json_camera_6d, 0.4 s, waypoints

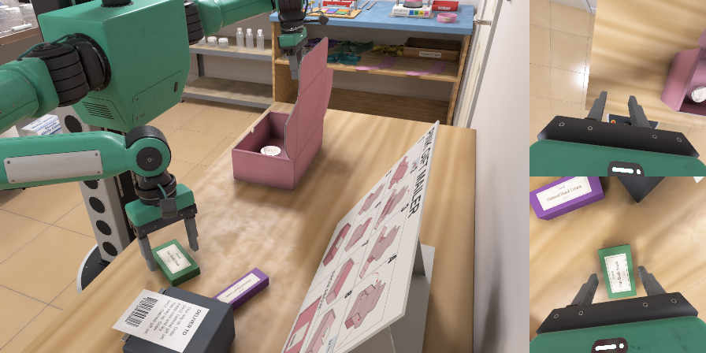R -171 143 786, 11 89 44, -81 34 -48, 75. L 100 -312 1273, 16 86 49, -38 51 -77, 40. Base. Camera 567, -3 -84 -54
{"right": {"position": [-0.171, 0.143, 0.786], "rotation": [0.581, 0.305, -0.755, -0.807, 0.337, -0.485], "gripper": 0.075}, "left": {"position": [0.100, -0.312, 1.273], "rotation": [0.913, 0.060, -0.404, -0.376, 0.509, -0.774], "gripper": 0.040}, "base": [0.000, 0.000, 0.000]}

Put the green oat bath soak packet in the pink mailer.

{"right": {"position": [-0.171, 0.151, 0.792], "rotation": [0.581, 0.304, -0.755, -0.807, 0.338, -0.484], "gripper": 0.068}, "left": {"position": [0.100, -0.313, 1.273], "rotation": [0.913, 0.059, -0.404, -0.376, 0.508, -0.775], "gripper": 0.040}, "base": [0.000, 0.000, 0.000]}
